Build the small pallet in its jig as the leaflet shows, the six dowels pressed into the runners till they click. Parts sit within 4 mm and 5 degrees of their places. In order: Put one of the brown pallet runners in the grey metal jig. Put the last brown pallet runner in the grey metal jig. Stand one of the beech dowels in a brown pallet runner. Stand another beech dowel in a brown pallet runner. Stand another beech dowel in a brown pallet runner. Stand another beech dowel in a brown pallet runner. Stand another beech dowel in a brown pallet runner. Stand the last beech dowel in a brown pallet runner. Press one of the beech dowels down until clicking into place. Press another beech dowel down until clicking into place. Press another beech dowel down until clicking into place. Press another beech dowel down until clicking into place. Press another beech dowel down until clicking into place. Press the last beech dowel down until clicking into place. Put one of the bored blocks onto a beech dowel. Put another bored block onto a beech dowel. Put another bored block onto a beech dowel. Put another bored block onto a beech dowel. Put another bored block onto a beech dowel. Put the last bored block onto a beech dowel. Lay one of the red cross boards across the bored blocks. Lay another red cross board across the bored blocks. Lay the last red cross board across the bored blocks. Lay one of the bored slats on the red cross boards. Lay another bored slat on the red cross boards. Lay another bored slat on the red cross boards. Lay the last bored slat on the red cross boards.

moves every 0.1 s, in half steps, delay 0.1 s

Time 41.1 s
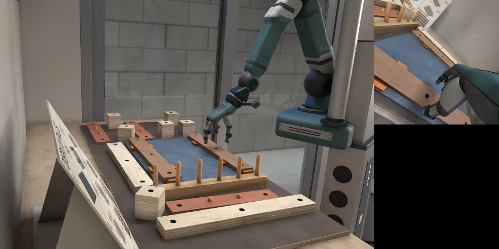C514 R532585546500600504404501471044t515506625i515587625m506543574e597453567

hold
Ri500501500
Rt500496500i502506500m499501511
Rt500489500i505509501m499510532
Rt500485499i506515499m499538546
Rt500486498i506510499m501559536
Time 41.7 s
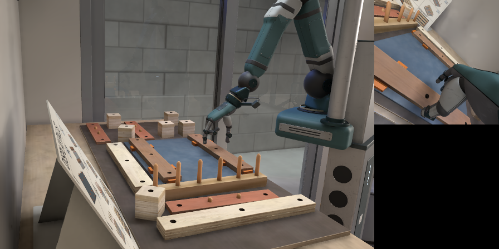C514 R532585546500600504404502471051t515502625i517593626m505544589e597453567

Ri504508499m501544518
Rm501525501
Rm501511499
hold
hold
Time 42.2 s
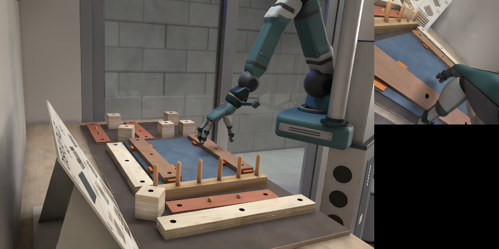C514 R532585546500600504404502471096t515488623i523604625m506602625e597453567

hold
R490492476500494500500t500516501i500490500m500488500
R479484447498488501500t500518501i500489500
R472480421498484501500t500515501i500489500m500488500
R470478408497482499500t500514500i500489500m500488500
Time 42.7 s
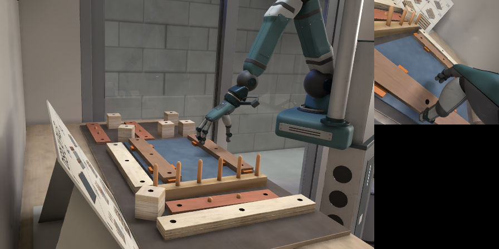C514 R529583541500600503406501467080t515501624i523594626m507596625e597453565

R465474402497482499500t500514500i500488500m500488500
R466474399498482501500t500513500i500489500m500488500
R466476399498484501500t500511500i500489500m500488500
R468476398497484499500t500509500i500488500m500488500
R468476398497486499500t499500500i500495500m500495500
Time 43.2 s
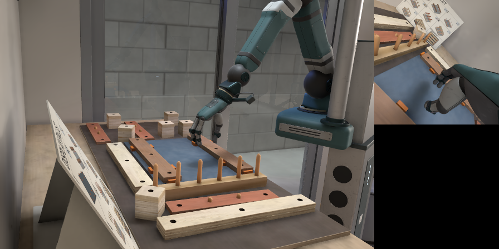C514 R520577518500600503412501453043t515520624i523578626m507578625e594456558

R468476398497488499500t500503499i500497499m500498499
R467476401498488501500t500502500i500496500m500495500
R467476401498488501500m500495500
R467476401498490501500t500499500i501500500m500499500
R466476399498490501500t500506499i500497499m500498499
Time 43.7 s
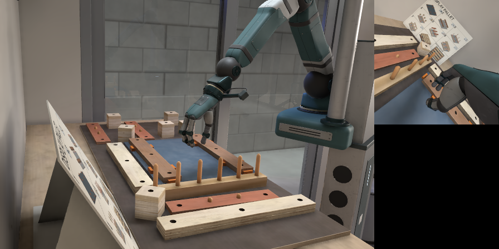C514 R511571492500600502418501443029t515525624i523568626m507569625e589461549

R466480399498492501500t500499500i500499500m500501500
R465486402498492501500t500505500i500496500m500497500
R470498408498494501500t501509498i499495499m500495499
R474514420498494501500t501513497i499493498m499493498
R484534451t500496501i500503501m500502501
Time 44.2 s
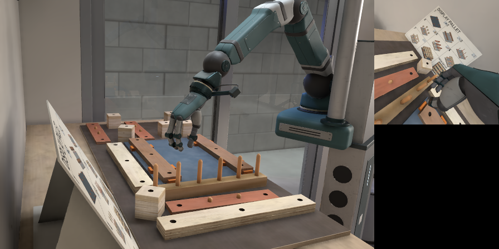C514 R502567467501600501423501436020t515530624i523564625m507566624e581472537

R493548481i501505501
R501550497t499491502
R503542501498500501500
R503526501
hold
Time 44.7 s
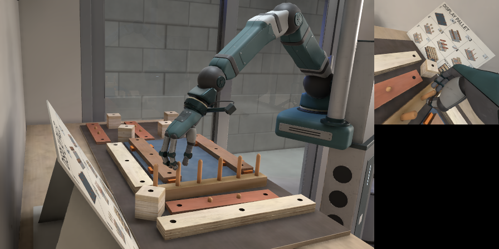C514 R500578461500600501424501435025t515527624i524567625m507568625e577480531

hold
hold
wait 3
R498498501
hold
hold
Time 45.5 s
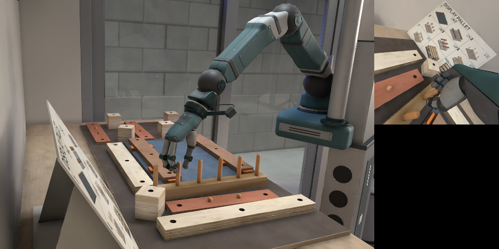C514 R500579461500600500424500435026t515526624i524567625m507568625e576480531

hold
Rt500506500i500496500m500495500
hold
Ri500496500m500494500
Rt500504500i500496500m500494500
Rt500504500i500496500m500494500
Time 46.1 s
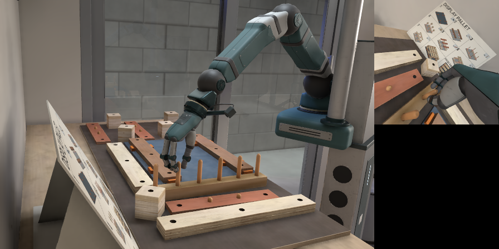C514 R500579461500600500424500435015t515532624i524563625m507562626e576480531

Rt500504500i500495500m500494500
Rt500504500i500495500m500494500
Rt500504500i500495500m500494500
Rt500501500i500499500m500499500
Rt500505498i499499499m500498498
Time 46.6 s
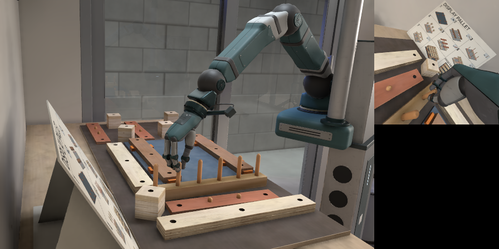C514 R500578461500600500424500435005t515535625i524557626m507554626e576480531

Rt501510496i499497498m499497497
Rt501511496i499495498m499496497
R501490502
R501470502i498493498
R499448503t501506498i498494498m500499500
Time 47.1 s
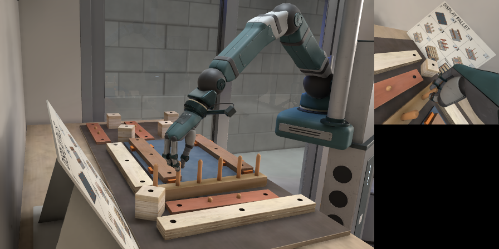C514 R500577461500600500424500435001t515539623i524558625m506552624e577480531

R497432507500502500500t500504499m501501501
R492440529500504500500
R483460560500510500500
R476484583500514500500t501506498
R473500589500516500500
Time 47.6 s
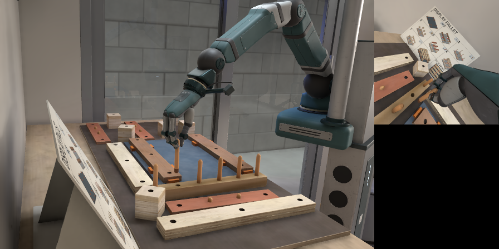C514 R497564469500600500421500439002t515538624i524558625m506552624e580473537

R476514576500512500500t501507498
R483526553502508499500
R490526530502504499500
R495514515i499493498
R499504506
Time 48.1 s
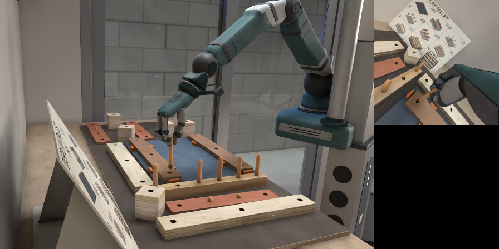C514 R493569483500600500416500446002t515538624i524558625m507552624e579470543

R501500502
hold
R500500500498502501500t501507497
R501502502497502502500
R501502502497502502500
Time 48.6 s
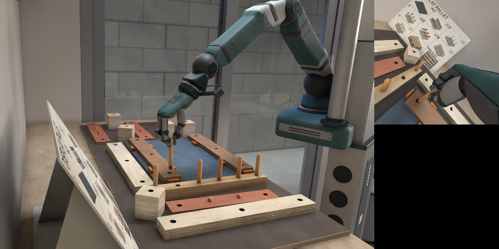C514 R493569483500600499416500446002t515538623i524558626m507552624e578470543

R501502502497502502500
R502502503495504503500
R502504503495504503500
R502504503497504502500
R501504502497502502500
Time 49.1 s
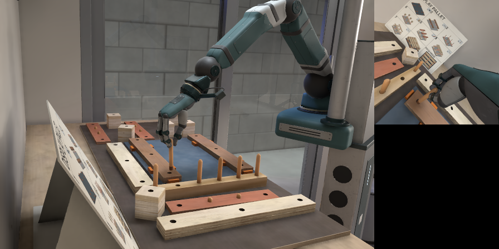C514 R493570483497600496414496448002t515538623i524558626m507552624e579470544

R501502502497502502500
Rt501507498i498492497
hold
hold
R500500500499500503500
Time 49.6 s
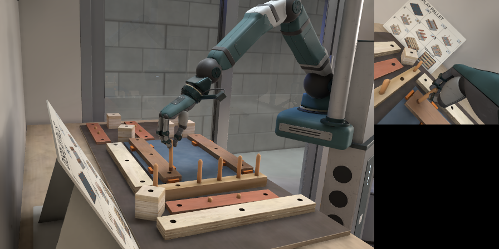C514 R493570484496600494414494450002t515538623i524558625m507552624e579469544

R500500500498500504500t500505499i498494498m500501501
R501500502498500504500
R501500502498500504500t501505499
R498500501498500504500
R498502501498500504500
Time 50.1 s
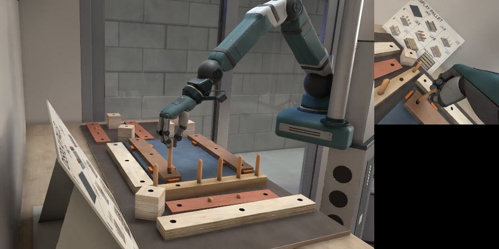C514 R493571484493599492414490450002t515538624i524558625m506552625e580469544

R501506502
R501508502
R500510500
R500510500
hold
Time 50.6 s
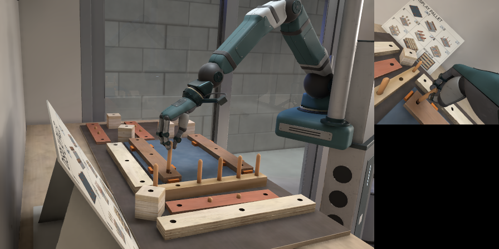C514 R493572484492599491414489450002t515538624i524558625m506552625e579470544

R501508502t501507498
R500506500t501508497i499493497m500499499
hold
R500500500t502507498m500499500
R500492500t502506498i498494498m500500501
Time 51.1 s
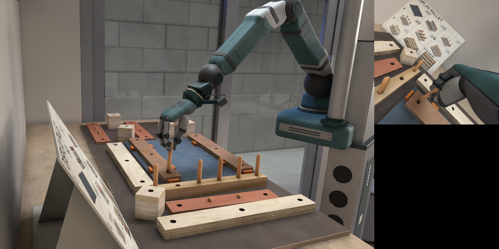C514 R493573484492599492414489450002t514538624i524557625m506553625e579470544

R500484500t502505499
R500484500
Ri499494498
hold
hold
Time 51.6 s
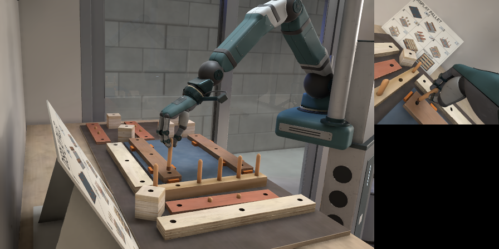C514 R493570484492599492414489450003t515537624i524558625m506553626e580469544

hold
R500500500502498499500
R500502500503496498500
R499502498503496498500
R499500498503496498500
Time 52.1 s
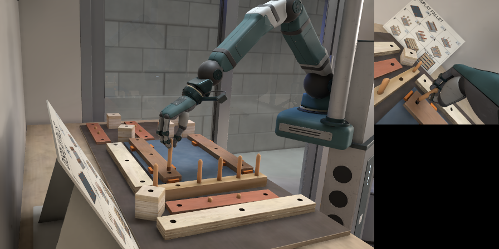C514 R493571484493600493415490448003t515537624i524557625m506553626e579469544

R499500498503496498500
R500500500503498498500
R500502500503498498500
R500502500503496498500
R499500498503496498500
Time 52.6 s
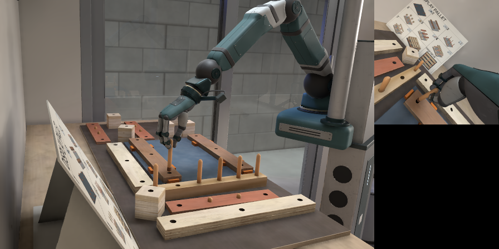C514 R493571484495600497416494446003t515537624i524557625m506553626e579470543

hold
hold
R502502499502498499500
R502504499
R500508500502498499500
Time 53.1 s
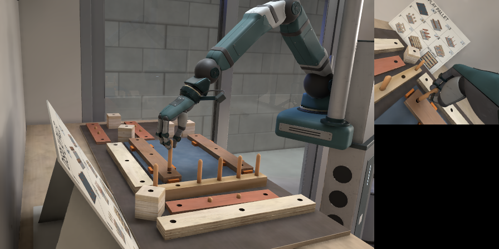C514 R493571483496600499417496444003t515537624i524557625m506553626e578470543

R501508502
R500510500
R500510500t503505498m500500499
hold
Rt503506498m500499499
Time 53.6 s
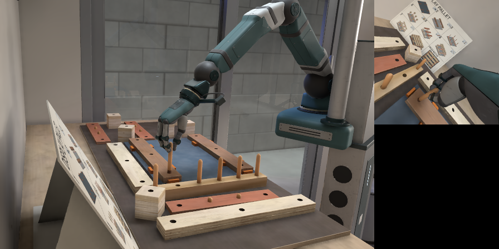C514 R493573483496600499417496444003t515537624i524557625m506553625e578471542

Rt503508498i498493498
hold
Rt502506498i499494498
R501504502t501502499i500498499
Rt500499500i500501500m500501500
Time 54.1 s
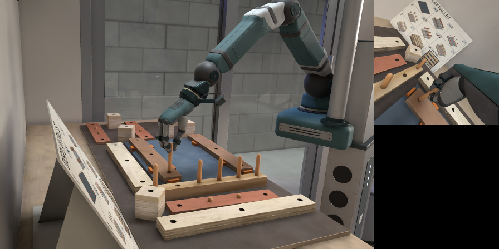C514 R493574483496600499417496444002t515538624i524557625m506553625e578472542

R500502500t500497500i500503500m500504500
R500494500t500495500i500505500m500506500
R500472500t500489500i500510500m500514500
R502450499t500492500i500507500
R512436493500498500500m500508501
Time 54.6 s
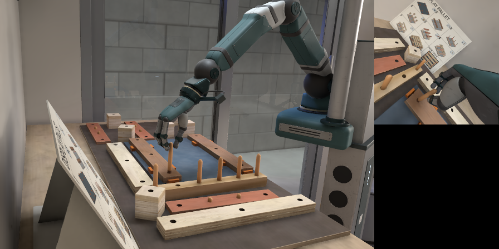C514 R493570483496600499417496444020t515529624i524566625m506563625e578471543

R527440479502494499500
R554470458501490497500
R572504442501486494500t500499501
R579530437501484494500
R572542442501486494500
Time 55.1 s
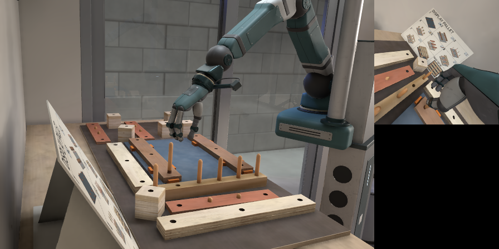C514 R505563474498600500422499437027t515526624i524568625m506568625e585466543

R550552460501490497500
R527558479
R511554491
R505544497
R502526499
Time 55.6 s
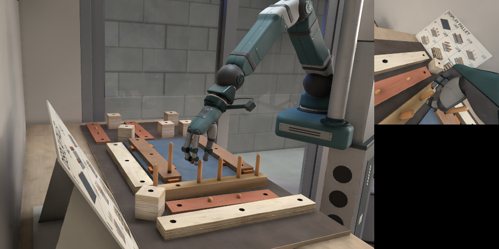C514 R514576467500600500426500433027t515526625i524568625m506568625e585469536

hold
hold
hold
Rt500506500i500495500m500495500
hold
R501500502t500506500i500495500m500494500
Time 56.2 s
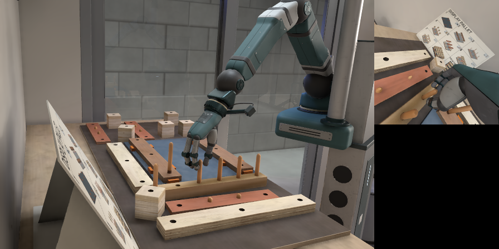C514 R514578467500600500426500433024t515527625i524567625m506567626e584471535

Rt500505500i500495500m500494500
Rt500505500i500495500m500494500
Rt500505500i500495500m500494500
Rt500505500i500495500m500494500
Ri500494500m500494500
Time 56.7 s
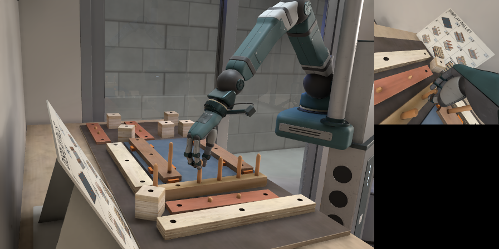C514 R514578467500600500426500433007t515536625i524558626m506557626e584471535

Rt500503499i499498499m500499499
Rt501508497i499498498m500498498
Rt501512495i498497498m499497497
Rt501512496i499495498m499496498
R500486500t501510497i498493498
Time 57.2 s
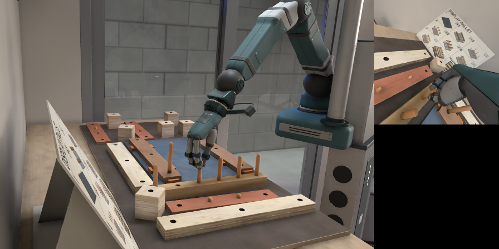C514 R514578467500600500426500433003t515538624i524558625m506554625e584471535

R500462500
R497438507500502500500
R490424518500504500500
R471430541500510500500
R451452570500516500500
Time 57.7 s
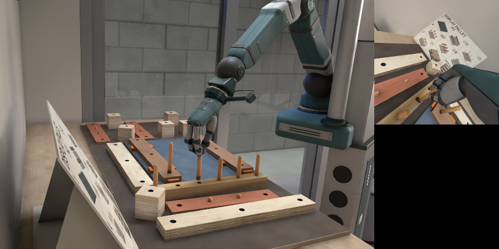C514 R513568468500600500425500434002t515539624i524558626m506553625e587466539

R440472589500520500500
R435486596500520500500
R434496599502520499500
R431504601502522499500
R431510601500522500500
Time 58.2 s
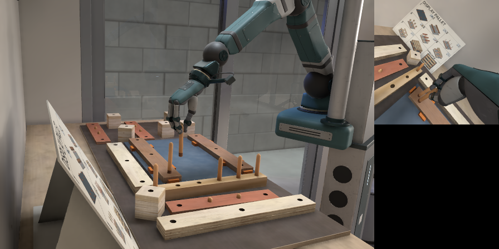C514 R499560489500600500415500447002t515539624i524558626m506553625e586463548

R431514601501522502500
R432514600501520502500
R434514599500520500500
R445522583500518500500i499492497
R459532560501512502500
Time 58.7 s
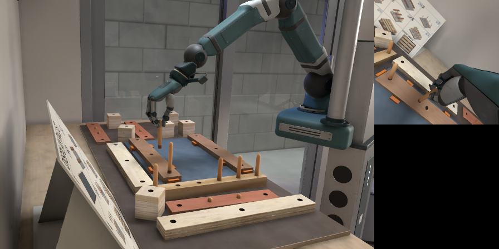C514 R482564514500600500407500464001t515539624i524558626m506553625e578466555

R478532537501506502500
R492516517
hold
hold
R498500501
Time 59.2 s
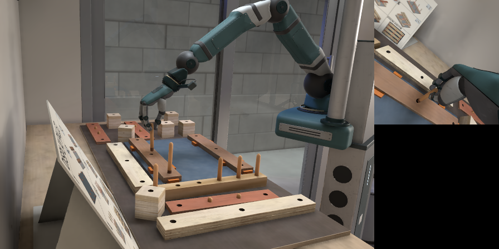C514 R476569522500600500405500470001t515539624i525557625m506553625e573469557

hold
R501502502498502501500
R501504502
R501504502498502504500t501509497i498492497m501499499
R501504502498502504500
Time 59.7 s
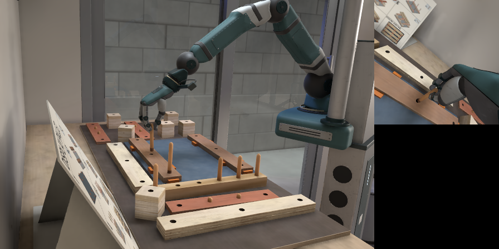C514 R476569523499600499404499471001t515539624i525557625m506553625e573469558

R502504503498502504500
R502504503498502504500
R501506502497502502500
R501506502498502501500
R501508502
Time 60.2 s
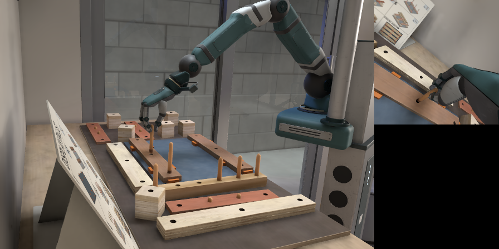C514 R476571523496600497404496472001t514539624i525557625m507554625e574469558

R501510502
R500510500
R500508500
hold
hold
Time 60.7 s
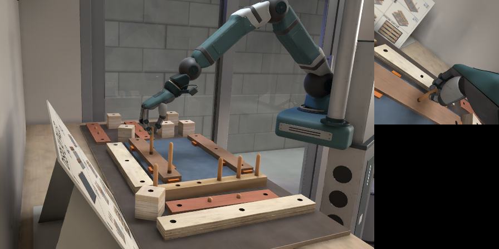C514 R476573523496600497404495473001t514539624i525557625m507554624e573469558

hold
R500504500t501504499i499496499m500499500
Rt501500500i500499500m500499500
R500502500t500498500i500502500m500502500
R500496500t500496500i500504500m500505500
R500474500t500490500i501511500m500513500
R503450498t500489500i499511500m500513501
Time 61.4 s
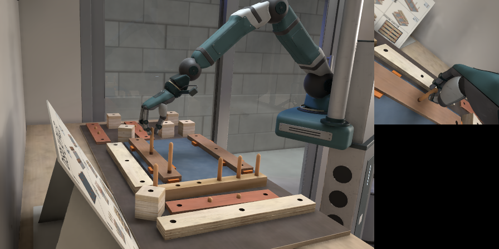C514 R476573523496600497404496473006t514536624i525560626m507556624e573469558

R524440490500498500500t501492500i499505500m500508501
R546444479500494500500t501497500
R573466467502488499500
R592490455502484499500
R602506452501484497500
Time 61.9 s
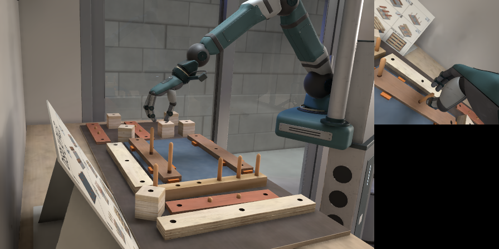C514 R485561519496600497405495468026t515526624i524568626m507568625e583462559

R603510451501482497500
R603510451502480496500
R604508448501480497500
R604508448501480497500
R606508447501478497500
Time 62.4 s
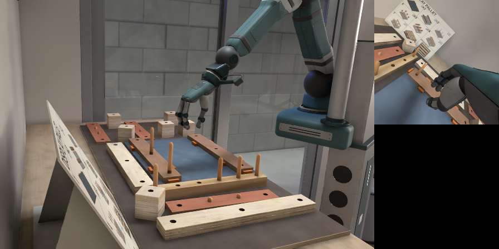C514 R511562507498600498412497453026t515526624i524568626m507568625e596455558

R606510447502476496500
R606510447501476497500
R606510447501476497500
R606510447502474499500
R601514447502474499500
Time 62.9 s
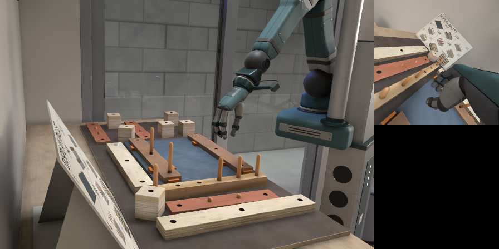C514 R537565495499600499423498437026t515526624i524568626m507568625e607452557

R593522452501476497500
R565536465501484497500
R537550480501492497500
R515554491
R507546496500498500500
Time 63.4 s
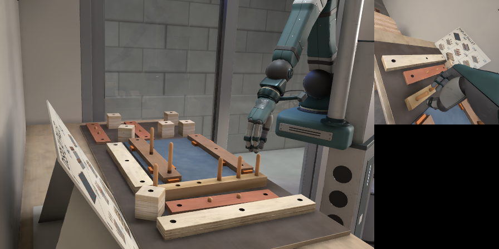C514 R556572486500600500435500424026t515526624i524568626m507568625e609452553

R505526497
hold
hold
R500500500
Rt500506500i500494500m500495500
hold
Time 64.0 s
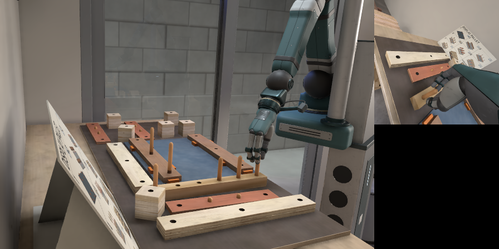C514 R557578485500600500435500424026t515526624i524568626m507568625e606454549

Rt500505500i500494500m500494500
Rt500504500i500494500m500494500
Rt500504500i500494500m500494500
Rt500504500i500493500m500494500
Rt500505500i500493500m500494500
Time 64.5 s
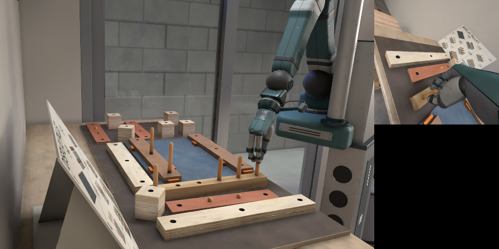C514 R556579485500600500435500424009t515534624i524558626m507559626e606454549

Rt499500500i499494500m500494500
Rt500504498i499497498m500498498
Rt501509497i498497498m499498498
R500498500t501514495i499497497m499497497
R500480500t501512496i499496498
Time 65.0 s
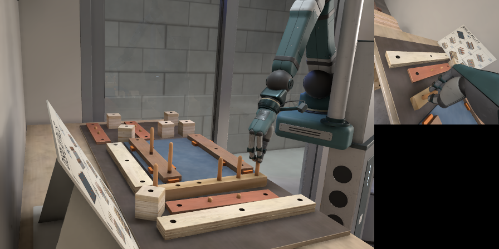C514 R556579485500600500435500424004t515535624i524554626m507555625e606454549

R501458502t501510497i499494498m500495498
R500438504
R496432512500504500500
R485450540500510500500
R475474570500518500500
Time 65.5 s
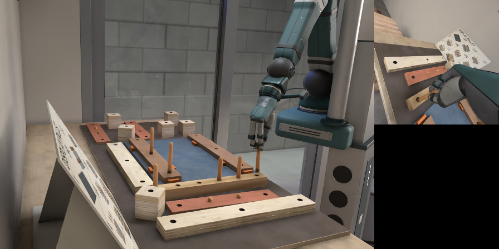C514 R556568486500600500435500424002t516537624i524553626m506555625e612451556

R469494587500522500500
R470506584500522500500
R477520566502516499500
R482530544503510501500
R489524523
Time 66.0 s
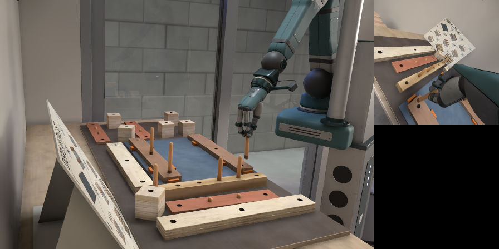C514 R550566504500600499423500436002t516537624i524553626m506555625e616449565

hold
hold
hold
R500502500
R500504500499498503500
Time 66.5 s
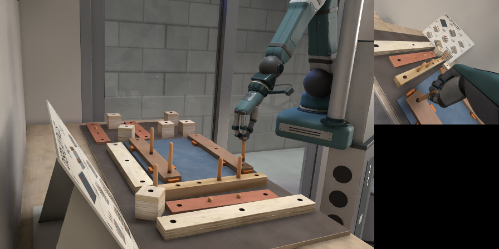C514 R549569507500600500422500437002t516537624i524553626m506555625e614449564

R501506502499498506500
R501506502
R502506499499498503500
R502506499499496503500
R502508499499498503500
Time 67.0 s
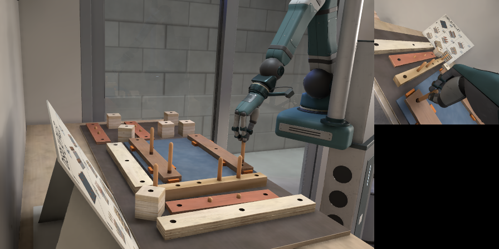C514 R549570507497600499423498436002t516537624i524553626m506555625e613449563

R500508500
R500510500
R500510500
hold
R501504502
